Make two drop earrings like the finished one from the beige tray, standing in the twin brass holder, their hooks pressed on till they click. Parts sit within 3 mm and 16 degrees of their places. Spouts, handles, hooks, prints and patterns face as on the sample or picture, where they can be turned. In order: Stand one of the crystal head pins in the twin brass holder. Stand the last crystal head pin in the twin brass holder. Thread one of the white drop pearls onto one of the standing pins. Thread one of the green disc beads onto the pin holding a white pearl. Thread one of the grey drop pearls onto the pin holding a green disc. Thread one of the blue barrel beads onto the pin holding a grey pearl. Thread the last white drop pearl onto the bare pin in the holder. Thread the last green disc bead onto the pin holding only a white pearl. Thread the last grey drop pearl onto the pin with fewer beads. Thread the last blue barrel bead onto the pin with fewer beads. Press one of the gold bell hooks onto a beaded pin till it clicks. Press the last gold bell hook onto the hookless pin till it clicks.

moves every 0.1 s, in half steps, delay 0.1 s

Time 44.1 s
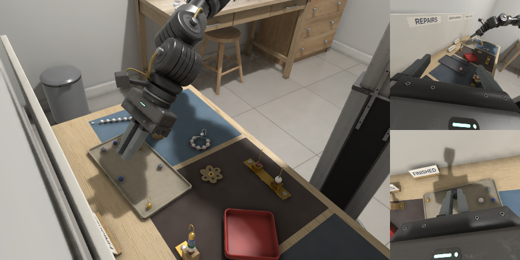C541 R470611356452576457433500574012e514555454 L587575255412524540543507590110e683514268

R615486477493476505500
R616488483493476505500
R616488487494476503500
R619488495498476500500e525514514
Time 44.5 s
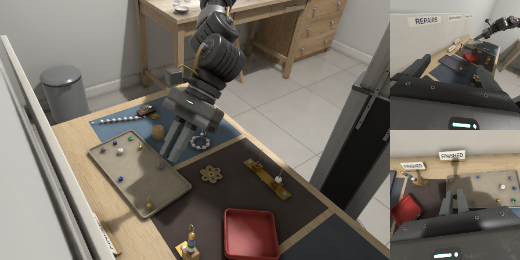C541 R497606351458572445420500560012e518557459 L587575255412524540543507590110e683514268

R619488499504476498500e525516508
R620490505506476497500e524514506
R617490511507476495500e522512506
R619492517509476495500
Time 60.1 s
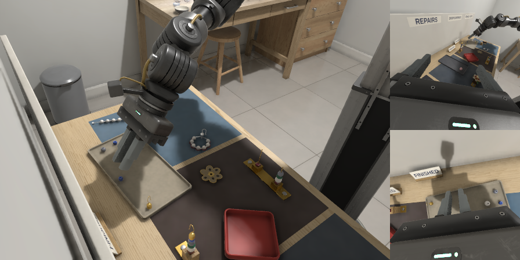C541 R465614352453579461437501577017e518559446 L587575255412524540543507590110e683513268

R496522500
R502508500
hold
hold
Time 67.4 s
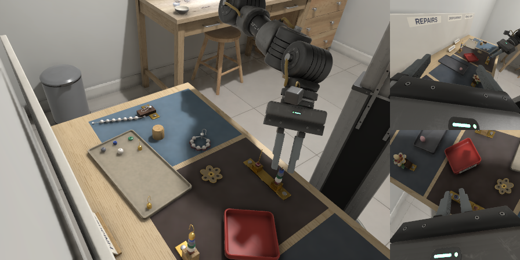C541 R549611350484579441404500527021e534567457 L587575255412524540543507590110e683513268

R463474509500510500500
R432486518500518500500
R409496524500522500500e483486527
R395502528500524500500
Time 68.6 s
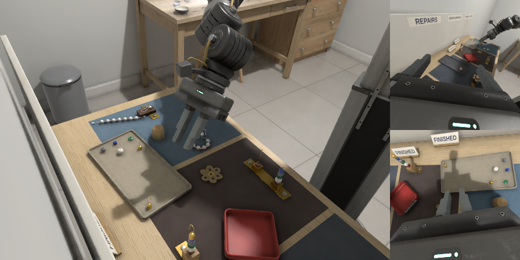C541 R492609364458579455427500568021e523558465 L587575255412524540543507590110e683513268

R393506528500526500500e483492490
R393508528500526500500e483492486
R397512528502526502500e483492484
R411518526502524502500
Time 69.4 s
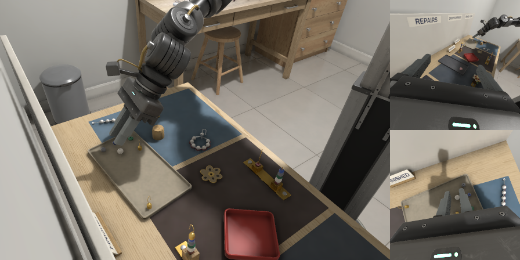C541 R460616373447579469449500586021e517556460 L587575255412524540543507590110e683513268

hold
R502500500
hold
R500504500
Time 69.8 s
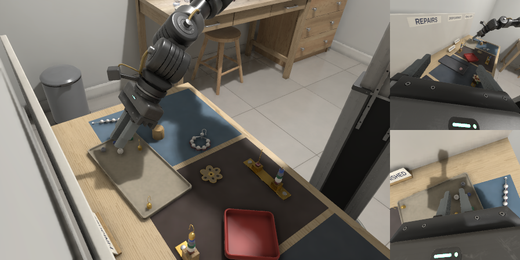C541 R460618373447579469449500586021e517556460 L587575255412524540543507590110e683513268

R500516498
R500532498
R500534498
R500526500
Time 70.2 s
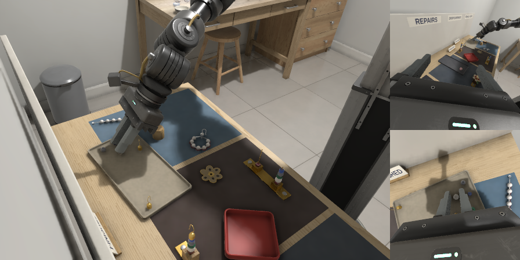C541 R460622373447579469449500586021e518557459 L587575255412524540543507590110e683513268

R500514500
hold
hold
hold
R500500500500500500479
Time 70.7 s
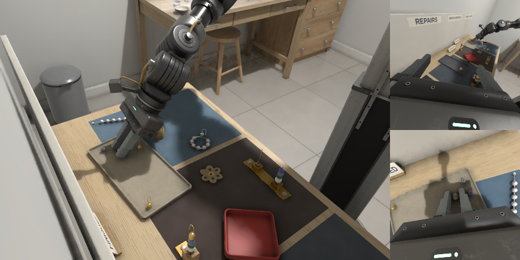C541 R460625373447579469449500586021e518557457 L587575255412524540543507590110e683513268

hold
hold
hold
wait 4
R500476500
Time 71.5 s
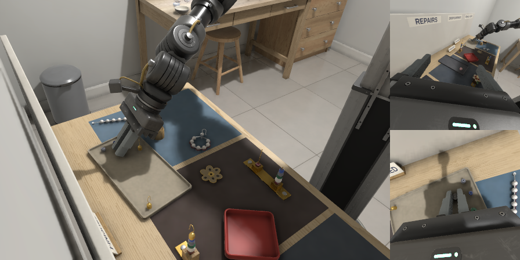C541 R460625372447579469449500586012e518557457 L587575255412524540543507590110e683513268

R502452500
R506440499500498500500e498494518
R520446496498494502500
R551454487498488504500
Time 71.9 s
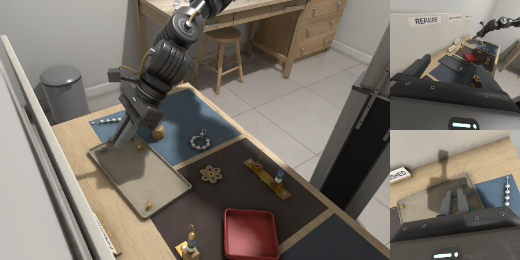C541 R460617372447579468448500586012e517556460 L587575255412524540543507590110e683513268

R580464479495480506500
R601474473495476508500
R611482472493476507500e519504528
R615484475493476507500e522506524
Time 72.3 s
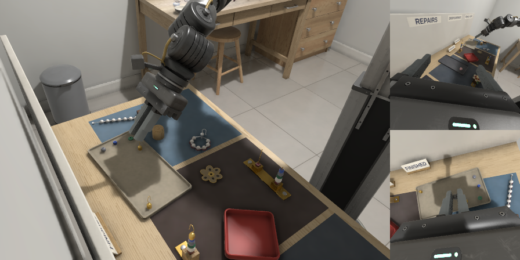C541 R475609369449576460438500579012e519555466 L587575255412524540543507590110e683513268

R617484479493474507500e522508522
R616486487496474504500
R617488493500476500500
R616488501504476496500
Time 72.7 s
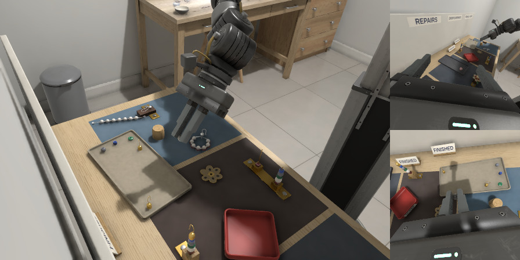C541 R499606365454572448425500567012e523557470 L587575255412524540543507590110e683514268

R618488507507476495500
R615490513507476495500
R617492517507476495500
R609498518509476495500
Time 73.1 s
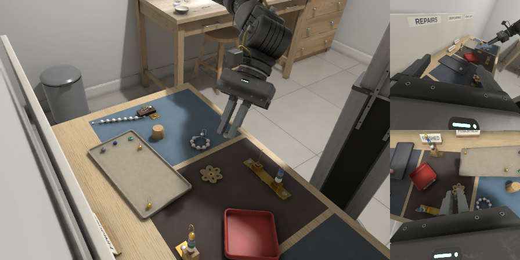C541 R526603367467576444414500551012e532561473 L587575255412524540543507590110e683514268

R593502517508480497500
R561512512504488498500
R530520505502494500500
R508516501
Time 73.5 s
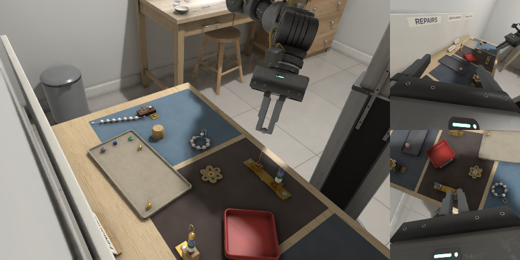C541 R543604370475579444409500540012e542565474 L587575255412524540543507590110e683513268

R502508500
R500502500500500498500
hold
hold
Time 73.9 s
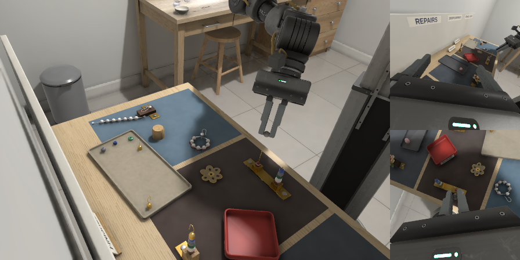C541 R543606370476579444408500540012e542565474 L587575255412524540543507590110e683513268

hold
R493500487
R488502475
R485504466
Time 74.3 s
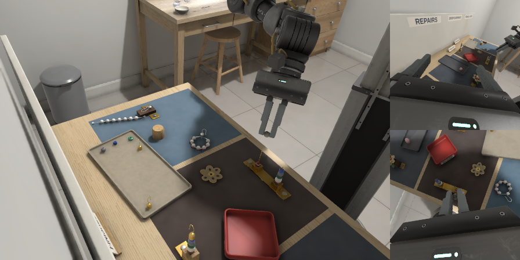C541 R543606369476579444408500540012e541565474 L587575255412524540543507590110e683513268

R489508471
R494506481
R497506492
R500506498
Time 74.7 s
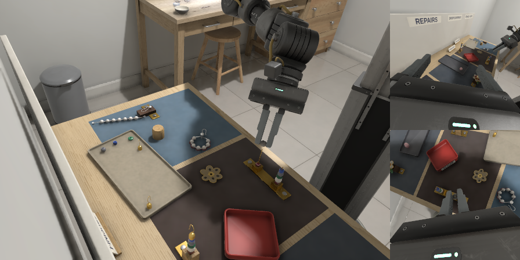C541 R540607363476579444408500540012e537565469 L587575255412524540543507590110e683513268

R500508500
R500508500
R500508500
R500508500
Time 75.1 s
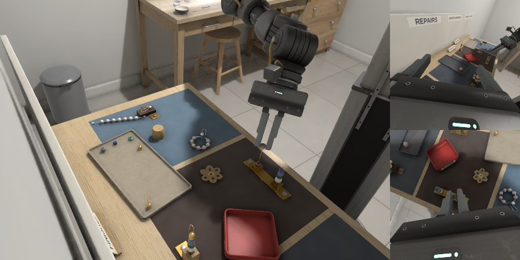C541 R540609363476579444408500540012e537565469 L587575255412524540543507590110e683513268

R500508500
hold
R500502502
hold
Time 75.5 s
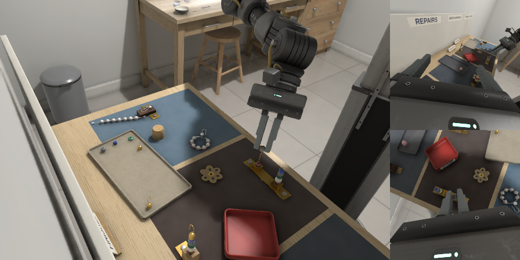C541 R540610363476579444408500540012e537565469 L587575255412524540543507590110e683513268

hold
R500514500
R500530500
R502538500
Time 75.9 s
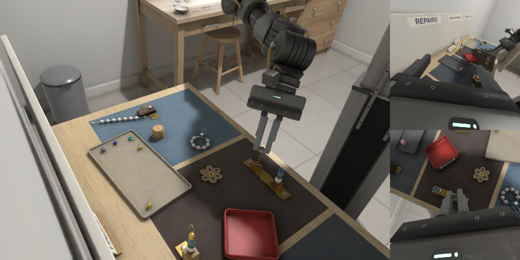C541 R540612363476579444408500540012e537565469 L587575255412524540543507590110e683513268

R502538500
R500534500e514504501
R500524500
R502514500
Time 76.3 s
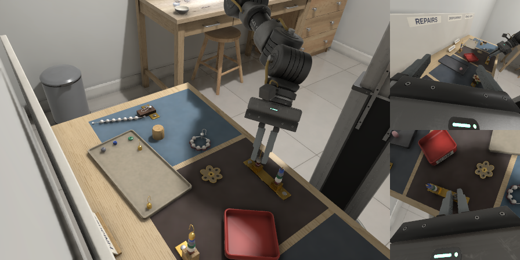C541 R540620363476579444408500540012e540566469 L587575255412524540543507590110e683513268

R500504500
hold
hold
R498500502500500500510
R498500502500500500507
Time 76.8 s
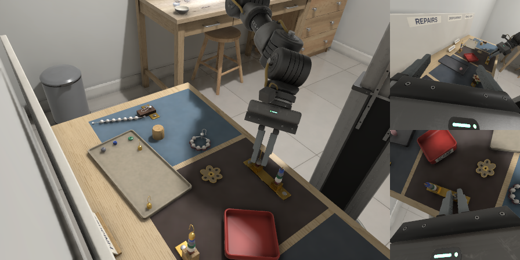C541 R540620363476579444408500540012e540566469 L587575255412524540543507590110e683513268

R500500500
hold
hold
hold
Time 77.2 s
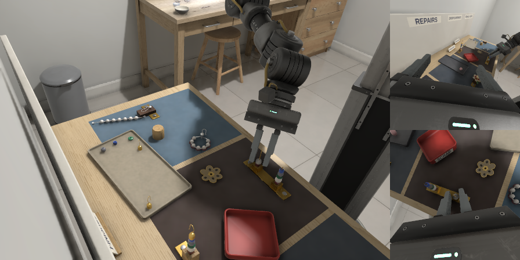C541 R540621363476579444408500540019e540566469 L587575255412524540543507590110e683513268

R500496500
R500476500
R500452500
R498438500
R494438501500502500500
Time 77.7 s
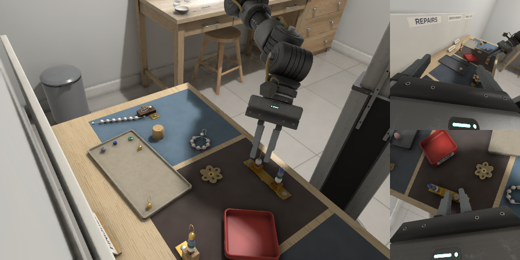C541 R540614363476579444408500540019e538565469 L587575255412524540543507590110e683513268

R471456509500508500500
R444478517500516500500
R413494526500522500500
R393500532500528500500
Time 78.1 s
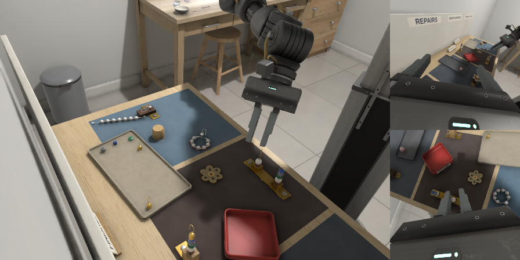C541 R533606365472579446412500547019e532562471 L587575255412524540543507590110e683513268

R382506535500530500500e462468522
R382508533500530500500
R386508533500530500500
R384508535500530500500
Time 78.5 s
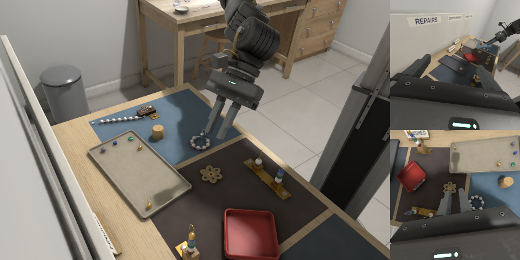C541 R512607371462579452421500562019e526557474 L587575255412524540543507590110e683513268

R384510535500530500500e482486504
R384508535500530500500e486492497
R386510535500530500500e487496493
R388512536502530500500e485496487
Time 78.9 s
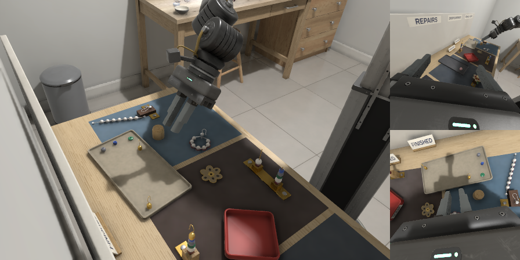C541 R485609379452579462439501579019e521553475 L587575255412524540543507590110e683513268

R398520533502528500500e488498483
R415526526500524502500e490502481
R448534517500514502500
R479532506500506500500
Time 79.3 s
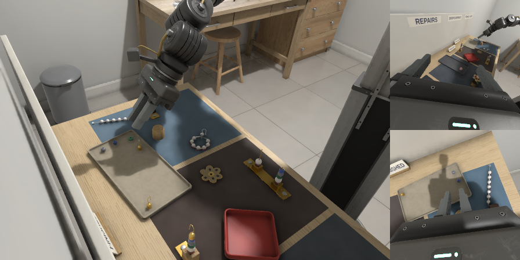C541 R467613384446579471453500588019e519553472 L587575255412524540543507590110e683513268

R498522502500502500500
hold
hold
hold
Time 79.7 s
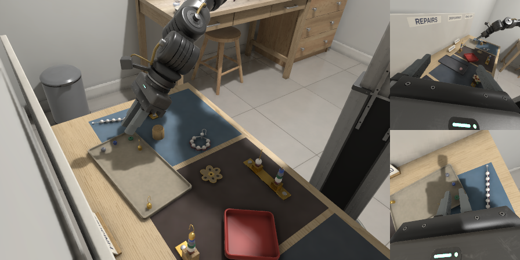C541 R464618385445579473456500590019e519554470 L587575255412524540543507590110e683513268

R498518500
R498534498
R500536498
R500524498
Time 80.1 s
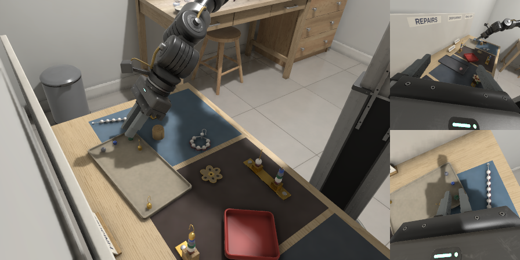C541 R464621385445579473455500590019e519555469 L587575255412524540543507590110e683514268

R502514500
hold
hold
R500500500
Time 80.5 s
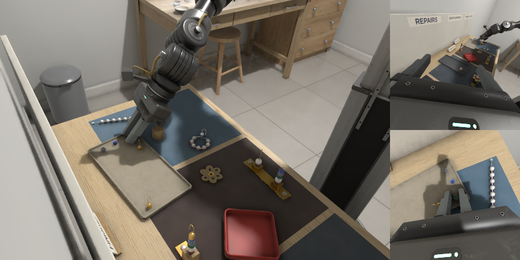C541 R464625385445579473455500590019e520555468 L587575255412524540543507590110e683513268

R500500500500500500481
hold
hold
hold
hold
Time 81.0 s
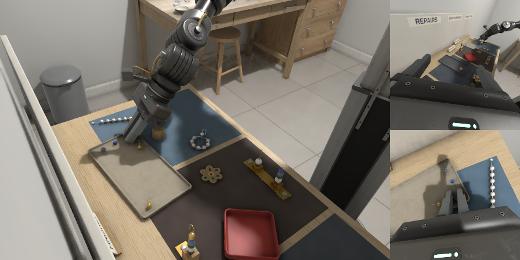C541 R464625385445579473455500590012e520555468 L587575255412524540543507590110e683513268

hold
R500476500
R500452500
R506440497500496502500
R517444488500492502500e499492514
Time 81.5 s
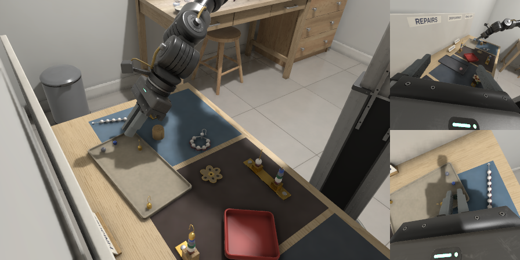C541 R464617385445579472455500589012e518553471 L587575255412524540543507590110e683514268

R543452468498486504500e505498509
R571464450495480506500e506502505
R590476440495474508500e506504501
R596480437495472508500e507508493
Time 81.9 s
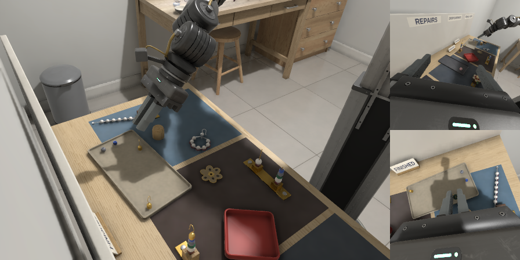C541 R474610378446576465445500584012e519553472 L587575255412524540543507590110e683513268

R602484441493472507500e511512489
R605486450493472507500
R610486462496472504500
R613486475500474500500
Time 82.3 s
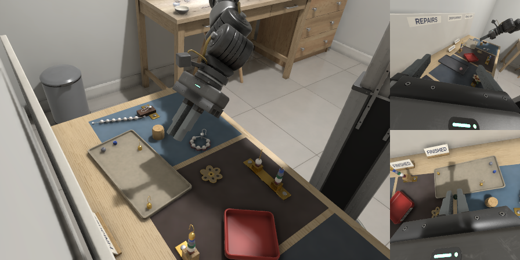C541 R499606365452572450428500569012e522556470 L587575255412524540543507590110e683513268

R618488489504474496500
R618488503507472495500
R619490513507472495500
R615492519507472495500
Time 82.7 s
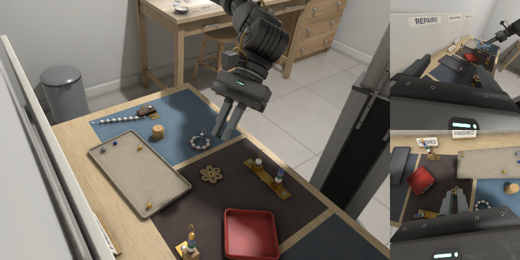C541 R523603365464575444416500554012e527559471 L587575255412524540543507590110e683513268

R609498520509476495500
R593502519506478497500
R563514512504486498500
R529520507502494500500
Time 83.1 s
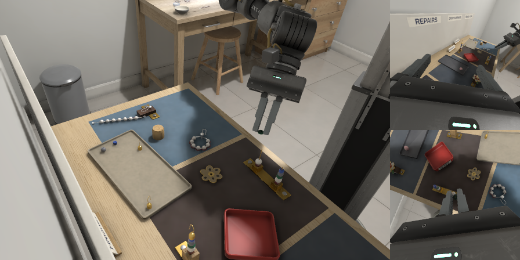C541 R542604369475578443409500541012e537563473 L587575255412524540543507590110e683513268

R510518503502498500500
R502506500
hold
hold
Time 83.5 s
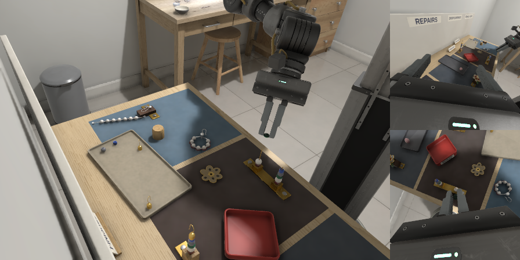C541 R543606370475579444408500540012e539564473 L587575255412524540543507590110e683513268

R493500487
R489502473
R485506466
R487508471
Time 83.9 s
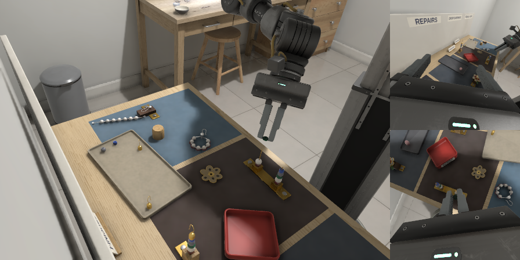C541 R542606366475579444408499540012e537564471 L587575255412524540543507590110e683513268

R492506481
R499506492
R500506498
R500506500
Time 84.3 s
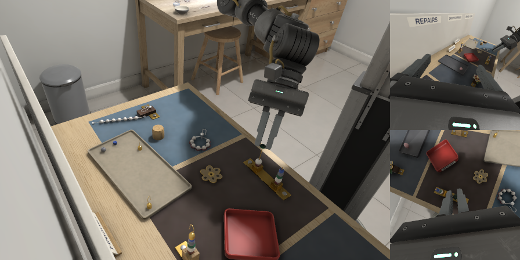C541 R540608362475579444408500540012e534564467 L587575255412524540543507590110e683513268

R500508500
R500510500
R500510500
R500508500
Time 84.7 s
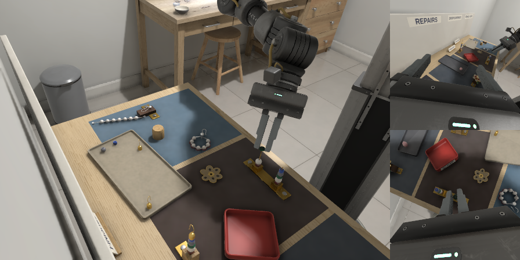C541 R540610362475579444408500540012e534564467 L587575255412524540543507590110e683513268

hold
hold
hold
R500516500
R500532502
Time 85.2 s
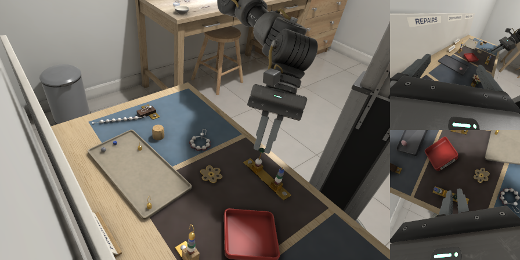C541 R540611362475579444408500540012e534564467 L587575255412524540543507590110e683513268

R502534502
R502526500
R500516500
hold
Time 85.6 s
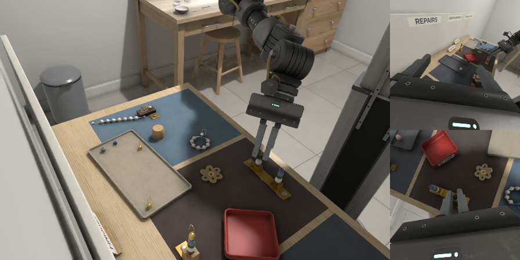C541 R540617363475579444408500540012e535565467 L587575255412524540543507590110e683513268

hold
hold
R500500502500500500510
R500500500500500500507
hold
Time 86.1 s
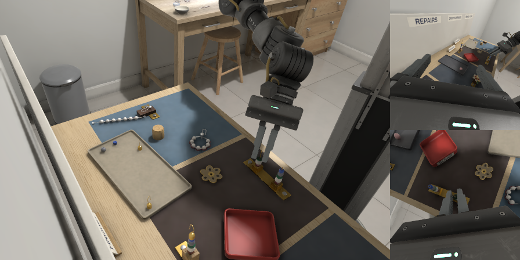C541 R540617363475579444408500540012e535565467 L587575255412524540543507590110e683513268

R500500500
hold
hold
R500486500
R500464500
